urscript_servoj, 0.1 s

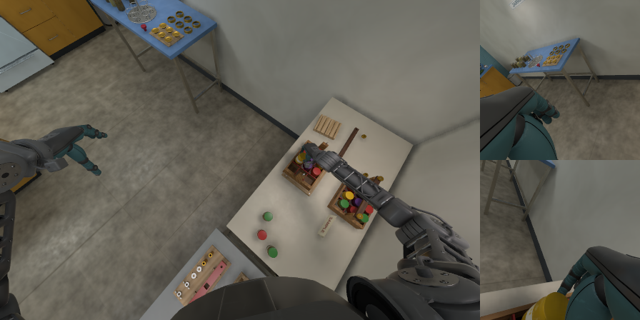R joints 2 53 -34 85 22 -31 43, 475 -423 935, 0 -1 -100, 100 -9 1, 25, tips 15 18 124, 16 71 125, 7 45 63, -11 43 56. L joints 8 62 8 130 56 -89 31, 460 363 1350, 0 0 -100, -100 0 0, 96, tips 15 12 123, 21 -106 124, 4 -106 125, -13 -107 122. Torso joints 645. Base. Camera 213 -9 1781, 33 -6 -94, -18 -98 0
servoj([0.0363, 0.9185, -0.5889, 1.4879, 0.3765, -0.5387, 0.7568]) # right
rq_move(189) # right
set_thumb([0.015, 0.018, 0.124]) # right
set_index([0.016, 0.071, 0.125]) # right
set_middle([0.007, 0.045, 0.063]) # right
set_ring([-0.011, 0.043, 0.056]) # right
servoj([0.1420, 1.0738, 0.1454, 2.2670, 0.9825, -1.5579, 0.5362]) # left
rq_move(0) # left
set_thumb([0.015, 0.012, 0.123]) # left
set_index([0.021, -0.106, 0.124]) # left
set_middle([0.004, -0.106, 0.125]) # left
set_ring([-0.013, -0.107, 0.122]) # left
set_torso([0.645])
set_base([0.000, 0.000, 0.0000])

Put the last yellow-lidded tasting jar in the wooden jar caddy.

servoj([0.0465, 0.8836, -0.5979, 1.4333, 0.3613, -0.5095, 0.7441]) # right
rq_move(228) # right
set_thumb([0.017, 0.045, 0.117]) # right
set_index([0.019, 0.043, 0.116]) # right
set_middle([0.007, 0.044, 0.063]) # right
